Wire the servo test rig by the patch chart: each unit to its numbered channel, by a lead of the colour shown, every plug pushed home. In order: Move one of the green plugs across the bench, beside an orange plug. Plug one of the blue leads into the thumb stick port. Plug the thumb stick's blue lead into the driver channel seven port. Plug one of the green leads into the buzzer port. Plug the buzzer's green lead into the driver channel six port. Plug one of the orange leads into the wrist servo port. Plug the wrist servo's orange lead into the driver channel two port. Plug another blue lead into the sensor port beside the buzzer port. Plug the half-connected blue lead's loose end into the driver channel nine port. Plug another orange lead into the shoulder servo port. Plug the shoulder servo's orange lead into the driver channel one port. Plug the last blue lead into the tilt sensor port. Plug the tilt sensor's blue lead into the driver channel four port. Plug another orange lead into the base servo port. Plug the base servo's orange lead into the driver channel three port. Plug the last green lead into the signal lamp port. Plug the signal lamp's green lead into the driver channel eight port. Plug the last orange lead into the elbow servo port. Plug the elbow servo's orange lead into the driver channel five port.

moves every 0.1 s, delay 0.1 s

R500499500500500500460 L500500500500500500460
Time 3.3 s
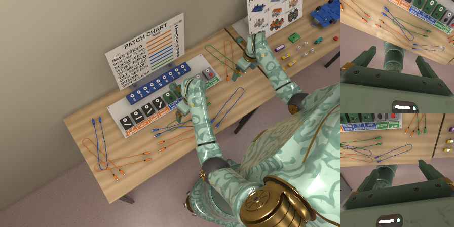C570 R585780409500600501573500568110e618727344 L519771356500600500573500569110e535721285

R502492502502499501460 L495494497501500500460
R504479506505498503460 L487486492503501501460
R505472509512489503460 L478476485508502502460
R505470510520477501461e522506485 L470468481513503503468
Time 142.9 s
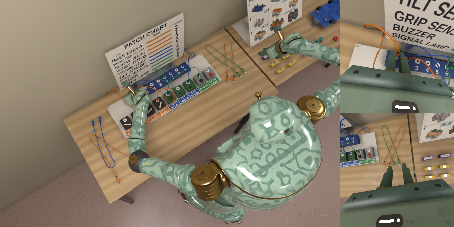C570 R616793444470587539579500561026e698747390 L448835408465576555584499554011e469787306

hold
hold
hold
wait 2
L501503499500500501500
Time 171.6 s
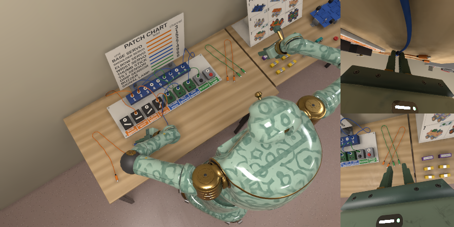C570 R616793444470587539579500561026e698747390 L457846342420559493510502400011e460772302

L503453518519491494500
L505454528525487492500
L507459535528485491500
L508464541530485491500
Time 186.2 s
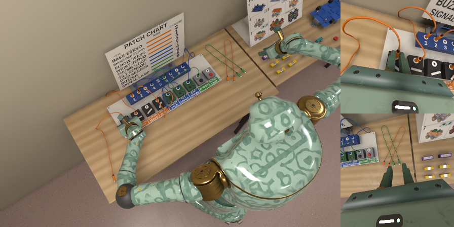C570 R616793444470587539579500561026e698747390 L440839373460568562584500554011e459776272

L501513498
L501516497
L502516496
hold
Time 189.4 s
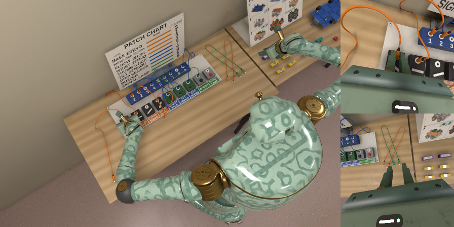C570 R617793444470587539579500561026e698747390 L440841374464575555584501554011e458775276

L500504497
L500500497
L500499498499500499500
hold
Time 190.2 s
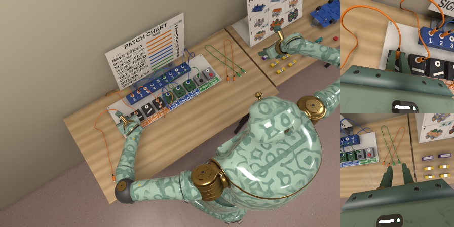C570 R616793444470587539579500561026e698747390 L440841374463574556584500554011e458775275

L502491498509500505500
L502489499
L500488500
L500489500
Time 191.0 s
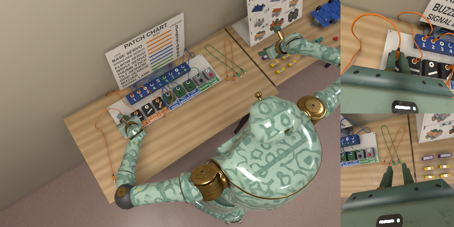C570 R616793444470587539579500561026e698747390 L440834373460568562584500554011e458774271

hold
hold
hold
hold
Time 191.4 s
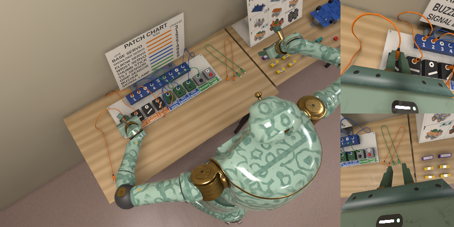C570 R616793444470587539579500561026e698747390 L440834373460568562584500554011e458774271

hold
L500501500
hold
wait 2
L498504503500500501500
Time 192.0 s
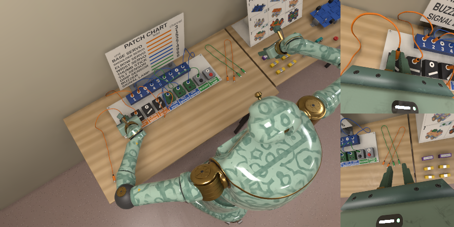C570 R616793444470587539579500561026e698747390 L440835373460568562584500554011e458774271

L496508507
L497510506
L499508501
L499504495
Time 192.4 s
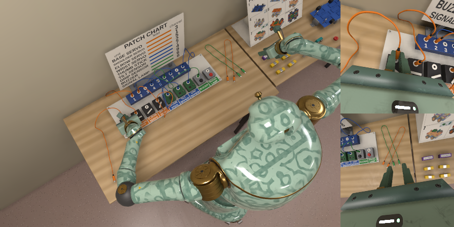C570 R616793444470587539579500561026e698747390 L439839375460567562584501554011e459777273

L497501492
L500499491
L504499492
L507500494
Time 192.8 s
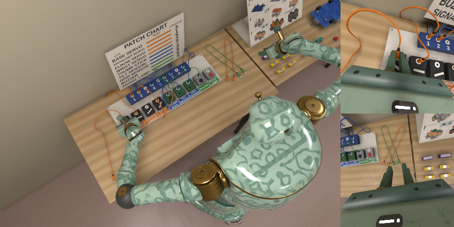C570 R616793444470587539579500561026e698747390 L439839372460567562584501554011e459776270

L509500499
L508500504
L505500508
L501499509
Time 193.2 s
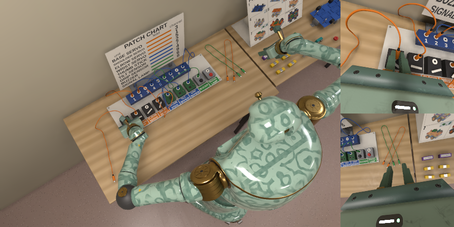C570 R616793444470587539579500561026e698747390 L442839373460567562584501554011e459777271

L496499508
L493499505
L492500500
L496499495
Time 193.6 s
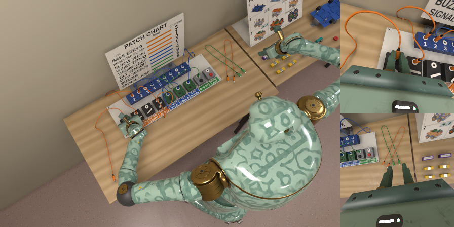C570 R616793444470587539579500561026e698747390 L440839375460567562584500554011e459777273

L502499493
L503499495
L501501498
L500505499
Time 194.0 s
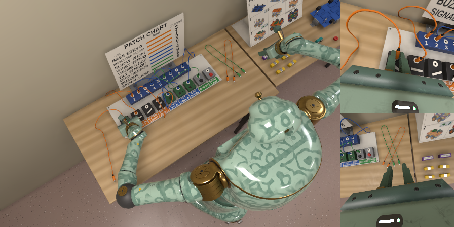C570 R616793444470587539579500561026e698747390 L440839373460567562584501554011e459777272

L501508500
L501509500e500502504
L500509500
hold
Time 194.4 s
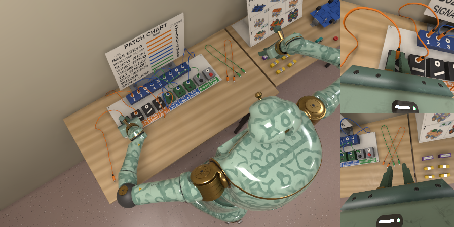C570 R617793443470587539579500561026e698747390 L440841373459566563584501554011e459777272

L500509499
L501509499
hold
hold
L501510499497500497500
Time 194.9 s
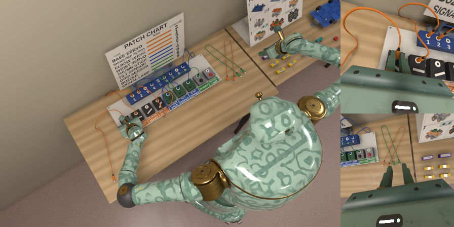C570 R617793444470587539579500561026e698747390 L440841374459566563584501554011e459778272

L501510499495500496500
L501510500494500496500
L501510500494500496500
L501509499
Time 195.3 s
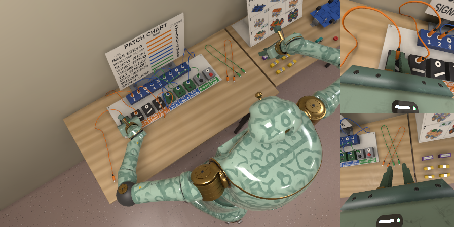C570 R617793444470587539579500561026e698747390 L440842374461571559584501554011e459776275

hold
hold
L501503498
L501499498
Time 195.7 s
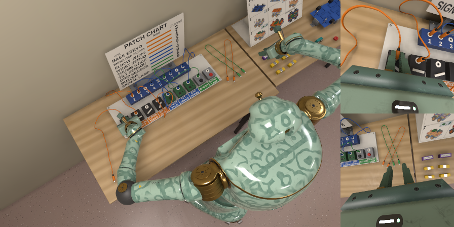C570 R616793444470587539579500561026e698747390 L440842374462572558584501554011e459776275

L501498499
hold
hold
hold
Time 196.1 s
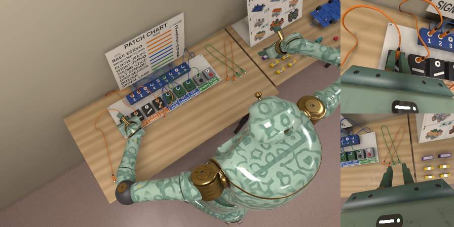C570 R616793444470587539579500561026e698747390 L440841374463573557584500554011e458776275

L501497499503500502500
L501493498507500504500
L501490498505500504500
L501489499
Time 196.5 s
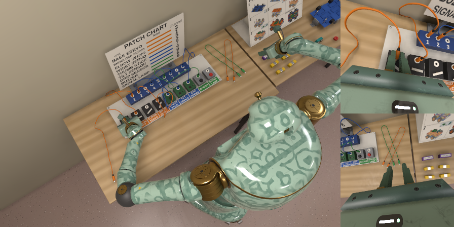C570 R616793444470587539579500561026e698747390 L441839373460568562584500554011e459776272

L499488500
L500489500
L500493500
hold
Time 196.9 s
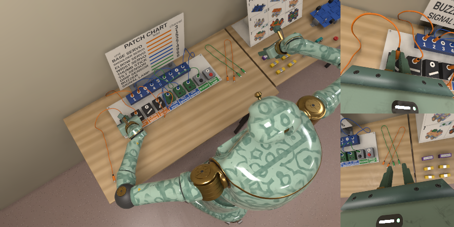C570 R616793444470587539579500561026e698747390 L440835373459568562584501554011e458774271

L500500500
hold
hold
hold
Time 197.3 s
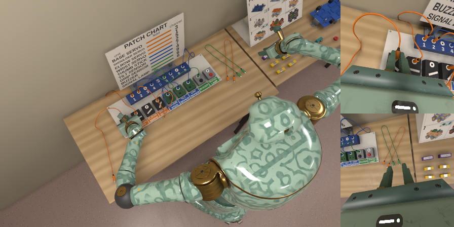C570 R616793444470587539579500561026e698747390 L440835373460568562584501554011e458774271

hold
L503488495500497495500
L507478490499492489500
L511478481497484481500
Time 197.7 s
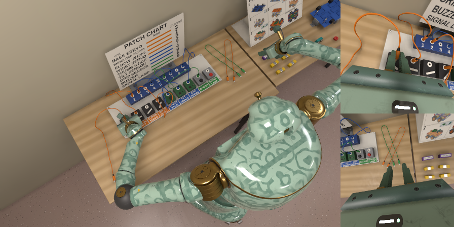C570 R616793444470587539579500561026e698747390 L442830371462571559581495559011e457771269

L516485474496477475500
L519493470494473473500
L520500468493471473500
L520505467491469474500e498490498
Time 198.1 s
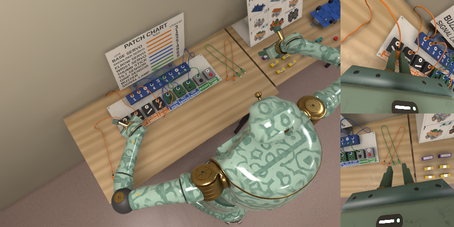C570 R616793444470587539579500561026e698747390 L449827359473587541548475584011e457766266

L520509467490468476500
L520513468489468479500
L520518468488468482500
L519523468488470485500
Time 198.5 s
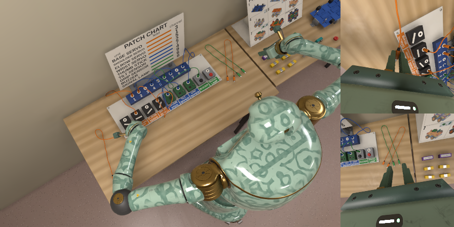C570 R616793444470587539579500561026e698747390 L458832346488598518496482598011e456765265

L519527470488473487500
L517532474490478491500
L513534480493485494500
L508529487496492497500
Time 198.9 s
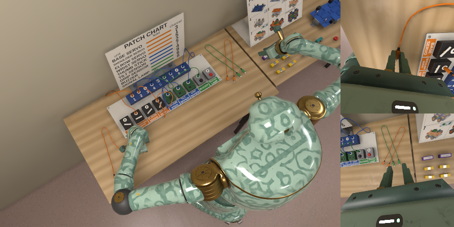C570 R616793444470587539579500561026e698747390 L465845335499600501463498593011e457768266

L504520493
L502513497
L500508499
L500504500
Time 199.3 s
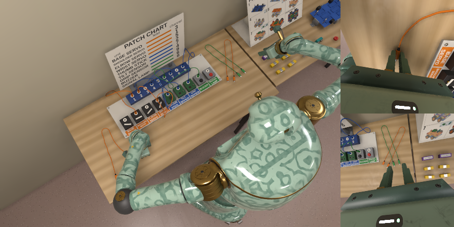C570 R616793444470587539579500561026e698747390 L465852333500600500461500592011e458771266

hold
hold
L500501500500500500515
hold
hold
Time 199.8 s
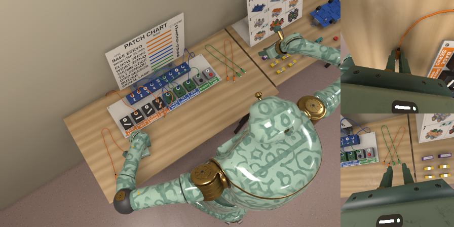C570 R616793444470587539579500561026e698747390 L465852333499600500461500592026e458771267

hold
L500492499
L500481499
L499469500500501497500
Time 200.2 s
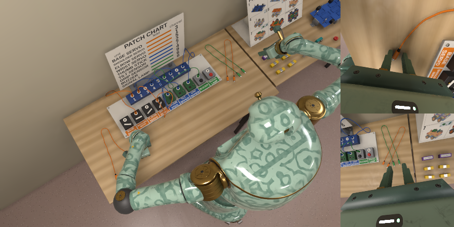C570 R616793444470587539579500561026e698747390 L465850333499600500461500592026e458769265

L497460500498503492500
L495460500498505484500
L494470501501508473500
L494485501505509467500
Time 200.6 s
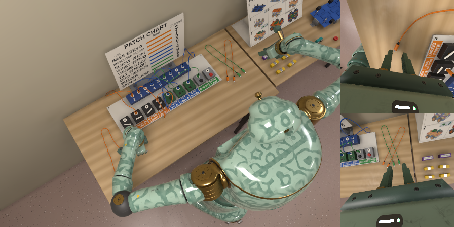C570 R616793444470587539579500561026e698747390 L464835333516599498467507594026e456763264

L495501502509508466500
L497512501512505468500
L500515501514502472500
L502515501512500479500
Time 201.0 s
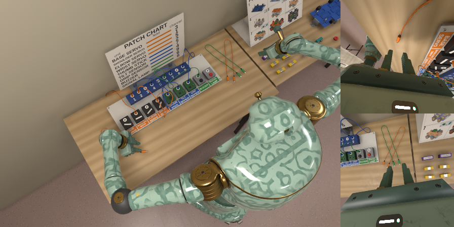C570 R616793444470587539579500561026e698747390 L462836334560579507480506598026e457770268

L503515500508499486500
L502511500504500493500
hold
L500501500500500500500
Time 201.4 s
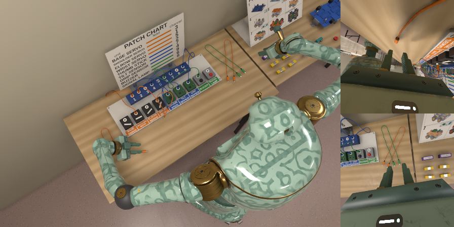C570 R616793444470587539579500561026e698747390 L463841334574566515481499598026e458775271

hold
hold
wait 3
L504506498500501499500
L508514496500502499500
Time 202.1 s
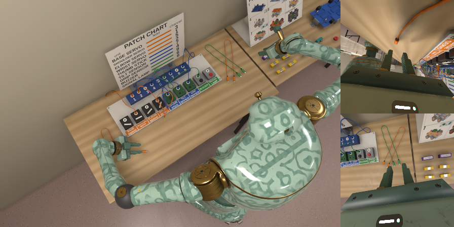C570 R616793444470587539579500561026e698747390 L463842334574566515481500598026e459775271

L508520497499502500500
L505521498
L504518498500501500500
L503512498
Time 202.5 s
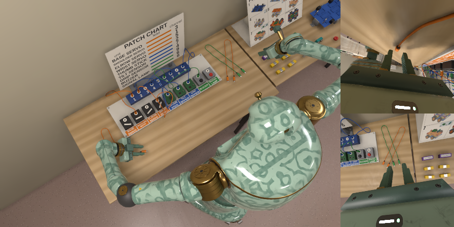C570 R616793444470587539579500561026e698747390 L466850333575566512483501599026e460780273

L502506499
hold
hold
hold
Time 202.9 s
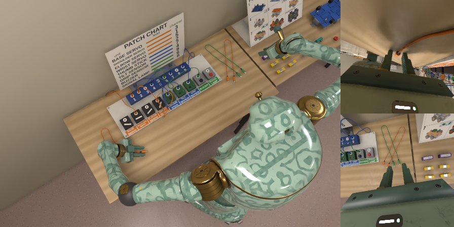C570 R616793444470587539579500561026e698747390 L466852332575565512484500599026e460780274

L500501500500500500474
L500500500
hold
hold
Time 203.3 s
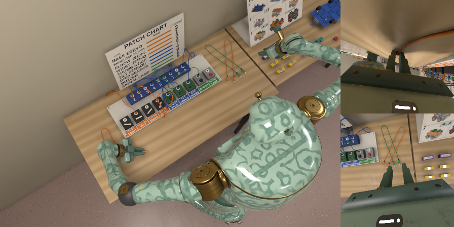C570 R616793444470587539579500561026e698747390 L466852332575565512484500599010e460780274

hold
L501488500500500503500
L500476501501501506500
L496468504506508513500
L493465508511516519500
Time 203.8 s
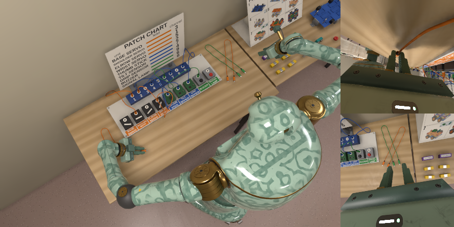C570 R616793444470587539579500561026e698747390 L466845333570570512486497599010e459774269

L490464514514519523500
L488465519516519525500
L485467523517518526500
L483469527517517527500
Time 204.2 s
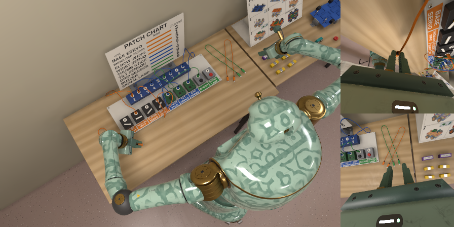C570 R616793444470587539579500561026e698747390 L462830340545588513518476596010e457766264

L481470530517516529500
L480472532517516530500
L479473534517515530500
L478475537517514530500
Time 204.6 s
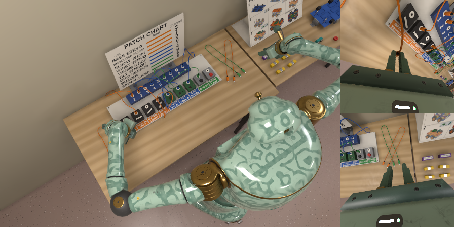C570 R616793444470587539579500561026e698747390 L453818353510595530552469580010e456764265

L476481540516512530500e499503510
L476491540514511530500
L481514531509511528500
L487537520504510524500
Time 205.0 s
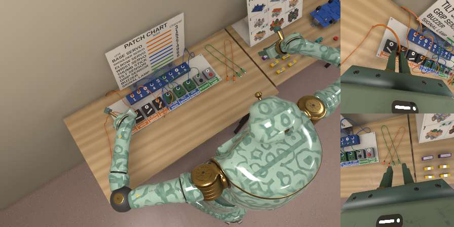C570 R616793444470587539579500561026e698747390 L443812369478584550576483562010e456768270

L493547510501507517500
L498546503501504510500
L500537499501502505500
L500528497
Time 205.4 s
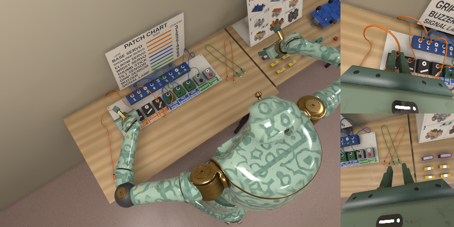C570 R616793444470587539579500561026e698747390 L441830374465576555584499554010e459777272

L501516498
hold
hold
L500501499
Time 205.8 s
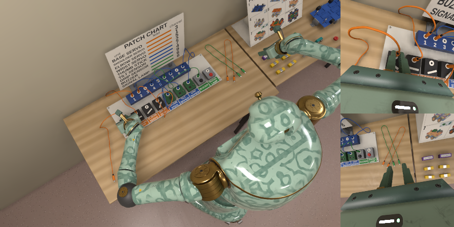C570 R616793444470587539579500561026e698747390 L441835373465576555584500554010e460778272

hold
hold
hold
hold
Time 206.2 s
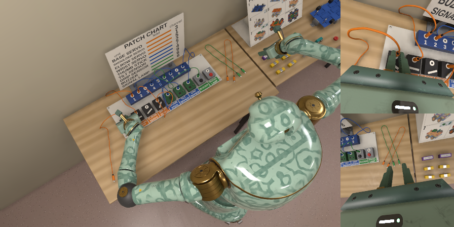C570 R616793444470587539579500561026e698747390 L441835373465576555584500554010e460778272

hold
L500504499501500501500
L500507499
L500509499501500501500
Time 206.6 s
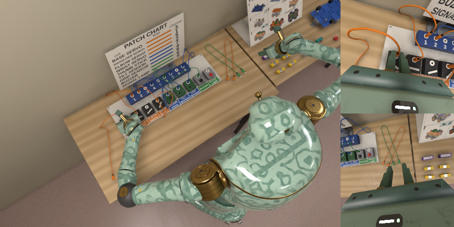C570 R616793444470587539579500561026e698747390 L441837373464575555584500554010e460779272

L500509500
L501510500
L501510499
L500511499
